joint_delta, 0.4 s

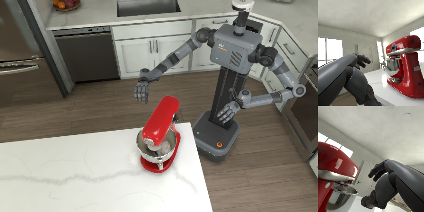R joints 24 38 -5 76 -54 28 110, 723 -260 1178, 67 55 -49, 53 10 84, 56, tips 16 11 124, 27 83 125, 6 83 124, -16 83 121. L joints -10 57 -34 130 -57 -37 127, 495 137 1076, 69 -44 -57, -71 -26 -65, 96, tips 17 22 117, 30 -115 118, 6 -116 119, -19 -116 116. Torso joints 744. Base. Camera 1445 395 2255, -52 -39 -76, -58 81 -2

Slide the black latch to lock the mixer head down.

R485432468517483451454501t500500500i500500500m500501501r500500500 Lt500500500i500500500m500500500r500500499 B500500500
